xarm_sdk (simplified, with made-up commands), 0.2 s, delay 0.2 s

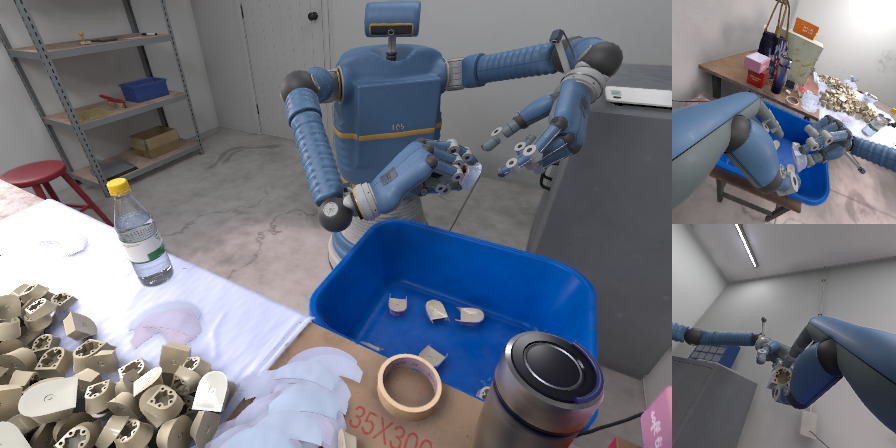R 809 -106 957, 0 96 -27, 17 26 95, 24, tips 27 41 198, 27 111 200, 11 71 102, -19 68 90. L 825 -22 997, -26 -72 -65, -96 26 9, 60, tips 27 -16 198, 27 -133 199, 11 -70 120, -18 -65 106. Camera 1487 -542 1334, -81 16 -56, 21 98 -4
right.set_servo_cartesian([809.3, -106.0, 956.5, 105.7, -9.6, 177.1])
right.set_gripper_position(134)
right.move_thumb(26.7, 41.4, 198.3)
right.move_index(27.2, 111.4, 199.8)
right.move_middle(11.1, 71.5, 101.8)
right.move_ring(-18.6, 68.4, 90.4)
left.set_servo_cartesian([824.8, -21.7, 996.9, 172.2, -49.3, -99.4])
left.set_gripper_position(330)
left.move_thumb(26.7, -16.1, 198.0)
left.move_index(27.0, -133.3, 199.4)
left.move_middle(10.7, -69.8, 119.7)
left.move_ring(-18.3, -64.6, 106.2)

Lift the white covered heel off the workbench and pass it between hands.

right.set_servo_cartesian([806.2, -103.9, 961.1, 103.9, -8.7, 178.8])
right.set_gripper_position(49)
right.move_thumb(27.8, 56.2, 195.2)
right.move_index(29.1, 97.5, 197.0)
right.move_middle(11.2, 71.1, 102.1)
right.move_ring(-18.6, 68.1, 90.5)
left.set_servo_cartesian([825.4, -31.2, 1003.7, 172.7, -49.2, -99.5])
left.move_thumb(26.8, -16.0, 198.0)
left.move_index(27.0, -133.5, 199.4)
left.move_middle(10.7, -69.9, 119.6)
left.move_ring(-18.3, -64.6, 106.3)
